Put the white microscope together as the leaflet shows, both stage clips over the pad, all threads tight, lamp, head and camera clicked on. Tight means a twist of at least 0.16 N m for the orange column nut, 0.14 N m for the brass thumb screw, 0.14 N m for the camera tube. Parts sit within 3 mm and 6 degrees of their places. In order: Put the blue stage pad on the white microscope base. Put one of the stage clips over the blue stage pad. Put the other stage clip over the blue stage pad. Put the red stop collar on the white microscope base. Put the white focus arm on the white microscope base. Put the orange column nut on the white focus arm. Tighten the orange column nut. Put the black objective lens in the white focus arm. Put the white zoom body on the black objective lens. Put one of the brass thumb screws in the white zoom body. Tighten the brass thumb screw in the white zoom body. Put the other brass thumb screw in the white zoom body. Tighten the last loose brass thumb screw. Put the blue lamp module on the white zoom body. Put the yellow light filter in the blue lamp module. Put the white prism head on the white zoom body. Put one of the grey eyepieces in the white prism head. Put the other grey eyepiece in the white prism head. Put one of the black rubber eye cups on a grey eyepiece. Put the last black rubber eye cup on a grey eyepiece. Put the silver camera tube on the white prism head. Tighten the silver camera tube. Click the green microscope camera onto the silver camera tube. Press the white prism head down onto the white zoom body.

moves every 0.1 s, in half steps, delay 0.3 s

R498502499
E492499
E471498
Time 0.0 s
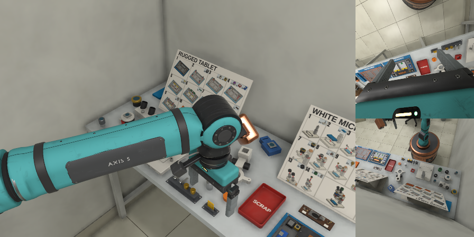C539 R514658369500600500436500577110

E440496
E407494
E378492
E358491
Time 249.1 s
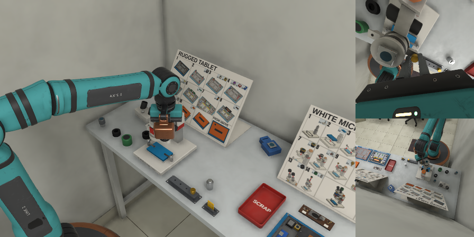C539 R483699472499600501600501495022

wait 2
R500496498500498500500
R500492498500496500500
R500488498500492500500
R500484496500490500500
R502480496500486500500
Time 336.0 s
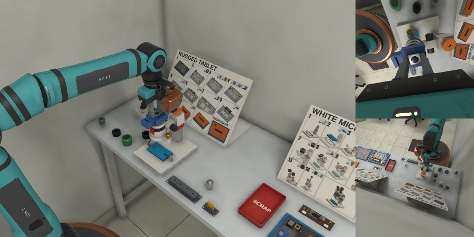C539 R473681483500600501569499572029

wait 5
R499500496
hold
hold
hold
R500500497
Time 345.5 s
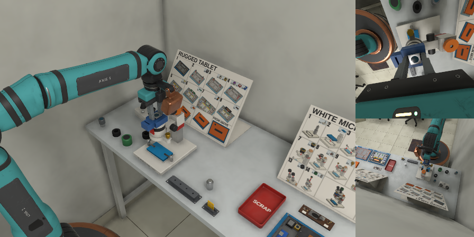C539 R473683482500600501569499572041

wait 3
R502496496
R502492496
R502480496
R503470492501500501478
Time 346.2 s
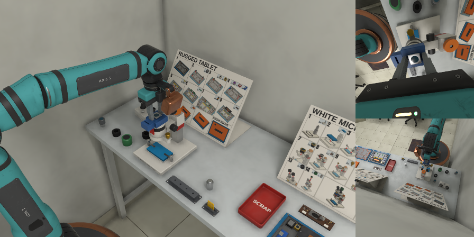C539 R473683482500600501569499572038

R509466480
R519472468
R529486452500500500500
R540500437
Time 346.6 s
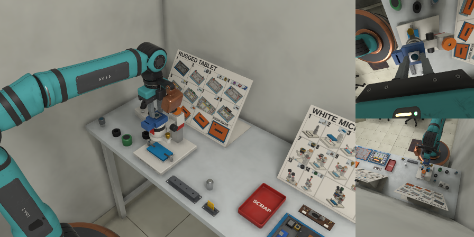C539 R473680482500600501569499572019

R550510419497500500500
R560516404
R564526397
R566538395
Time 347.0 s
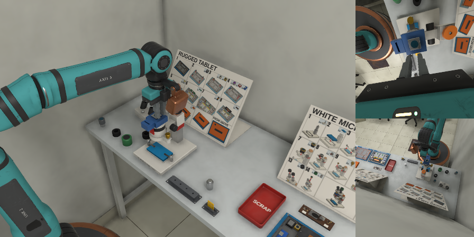C539 R478678474500600501569499572016

R567552400
R567562405499502499500
R567568408
R564570408
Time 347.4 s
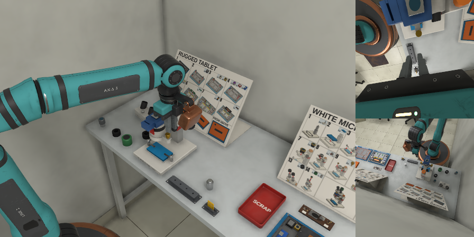C539 R490684456499600501569500572016

R564572408
R563572407
R565572412
R563568416
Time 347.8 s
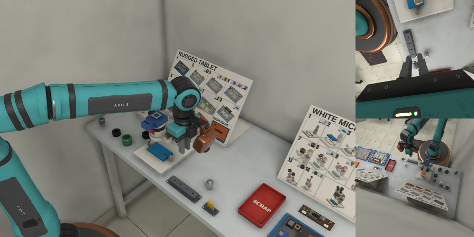C539 R500693443499600501570500572016

R557564421
R550564426
R543564435
R537566447
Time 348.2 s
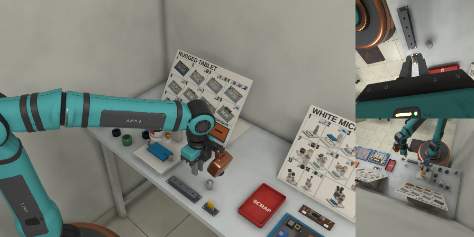C539 R510705429499600501570500572016

R529564458
R520560469
R512546478
R507530485
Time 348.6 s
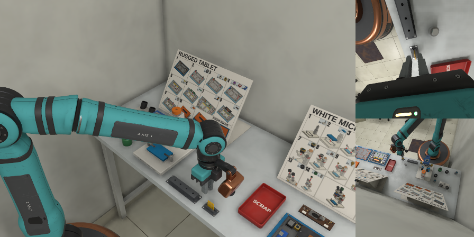C539 R518717418500600500570500572016

R504518490
R503510494
hold
hold
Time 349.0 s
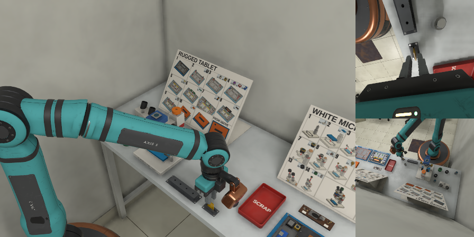C539 R520723416500600500570500572016

R500502497
hold
hold
hold
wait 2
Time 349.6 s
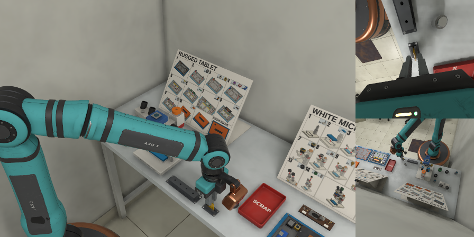C539 R520724415500600500570500572016

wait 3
R500508497500500500494
R500516497
R500520497
R500516497500500500504
R500510497
R500506497
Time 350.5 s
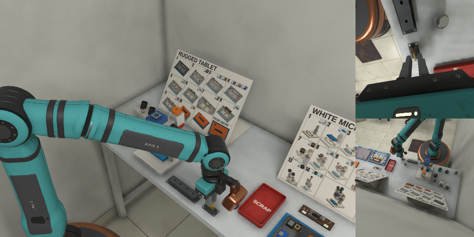C539 R520726415500600500570500572016

R500504497
R499504499
hold
hold
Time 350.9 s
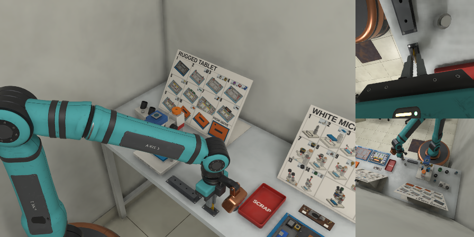C539 R520727415500600500570500572010

hold
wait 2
R500500497501500501497
R500500497501500501507
R500500497500500500497
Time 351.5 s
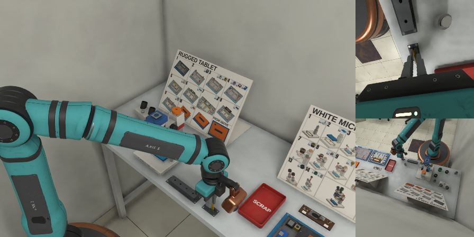C539 R520728416500600500570500572010

R500500497500500500497
hold
hold
hold
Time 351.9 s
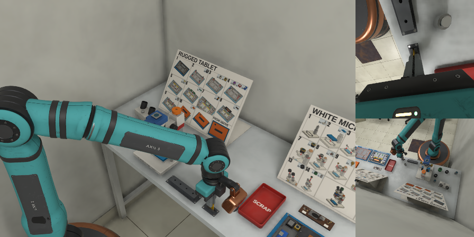C539 R520728415499600500570500572002

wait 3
R499498499
R499494499
R500492497
R500488497
R500486497
R499484496
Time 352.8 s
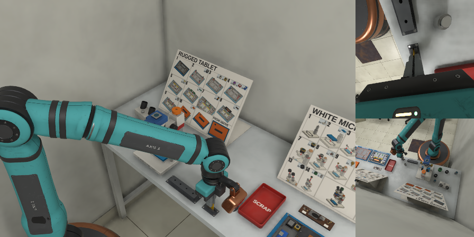C539 R520727416499600500570500572002

R499482496
R499480496
R500472497
R500460500
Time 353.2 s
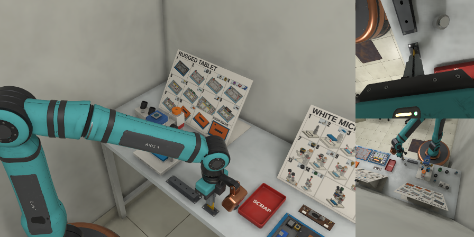C539 R520725415499600500570500572002

R493444507
R484432515
R471430528
R459432541
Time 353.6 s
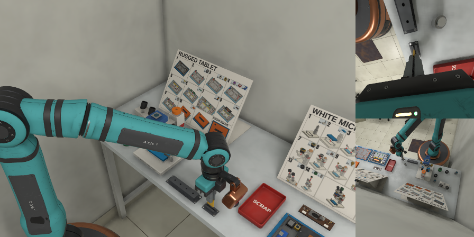C539 R520721415499600500570500572002

R447434555
R437432564
R430428571
R426426573
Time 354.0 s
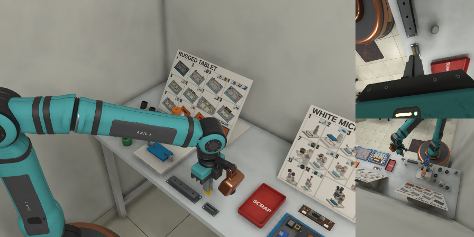C539 R515708421500600500570500572002

R424424574
R423424573
R426422573
R426422573
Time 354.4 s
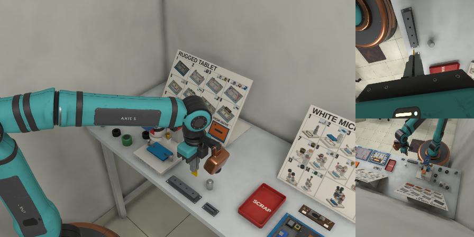C539 R505698431500600499570500572002

R427426571503500500500
R427428571
R429436570
R430446571
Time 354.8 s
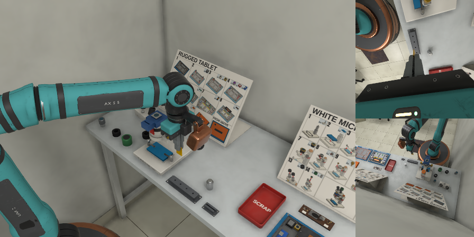C539 R493685444500600499570501572002

R430460574
R428474576
R436488571
R443498562501498501500
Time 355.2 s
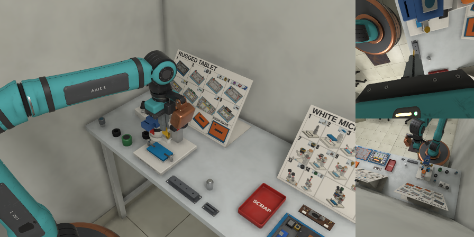C539 R481674456501600500570500572002

R454510548
R463518536
R477522522
R488520511
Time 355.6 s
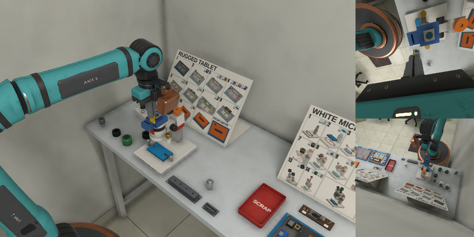C539 R469671469501600500570500572002

R497514503
R499508499
R499504499
hold
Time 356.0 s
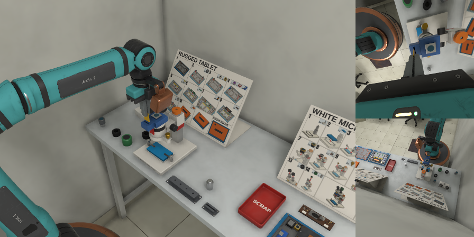C539 R465675473500600500569500572002

hold
R500502497
hold
R500500497
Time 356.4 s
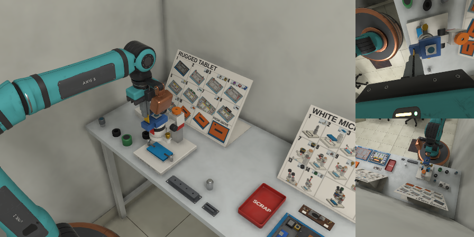C539 R465675473500600500569500572002

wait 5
R500500497
hold
R500502497
hold
R499504496
hold
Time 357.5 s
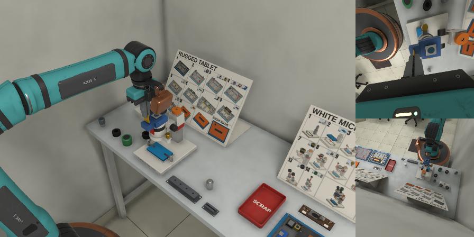C539 R465676473500600500569500572002

hold
hold
R500500497
hold
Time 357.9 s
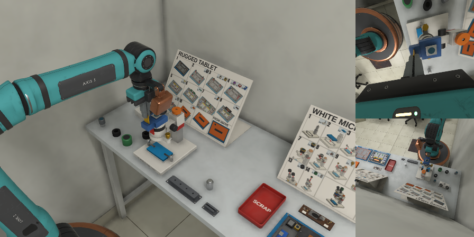C539 R465676473500600500569500572002

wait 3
R500500497
R500502497
hold
R500502497
R500502497
R500504497
R500506497
hold
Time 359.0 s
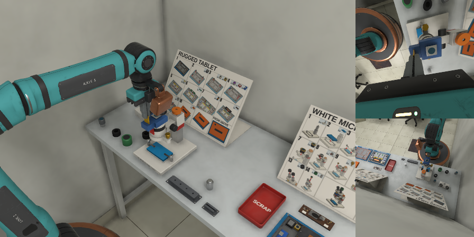C539 R465677473500600500569500572002

hold
hold
R500500497
hold
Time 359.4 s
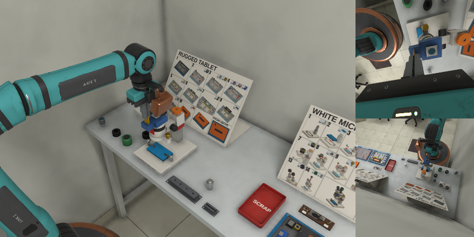C539 R465678473500600500569500572002

hold
R500502497
R500504497
R500506497
R500508497
R500510497
R500510497
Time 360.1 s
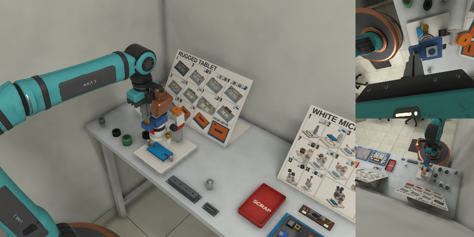C539 R465678473500600500569500572002

R500510497
R500508497
R500506497
R500506497
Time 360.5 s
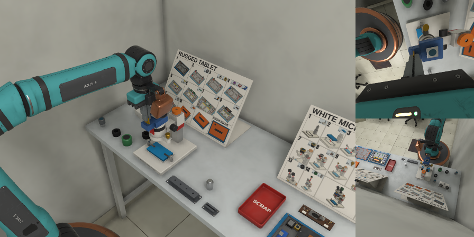C539 R465680474500600500569500572002

hold
R500504497
hold
hold
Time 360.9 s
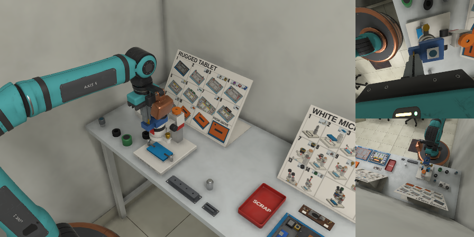C539 R465681474500600500569500572002

hold
hold
hold
R500502497500500500510
R499500496
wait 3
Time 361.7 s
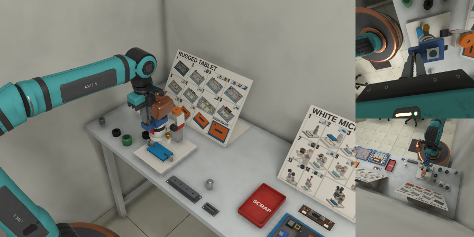C539 R465681474500600500569500572012

R500500497
hold
hold
R500496497
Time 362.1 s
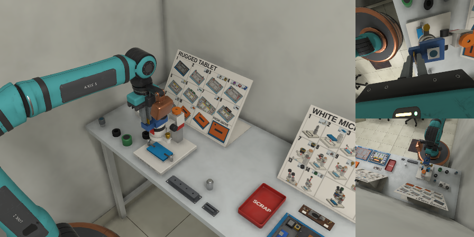C539 R465681473500600500569500572012

R500492497
R500478497
R499468499501500499540
R494464508501500499540
R488470522500502500540
R482484545500502500532
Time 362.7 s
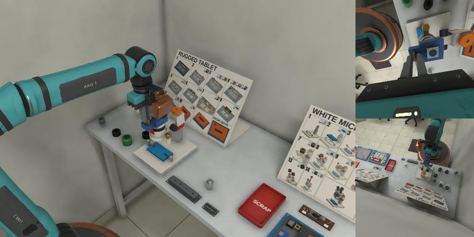C539 R465679473500600500569500572012

R476494562
R467500583501502501500
R458504597501504501500
R454510610
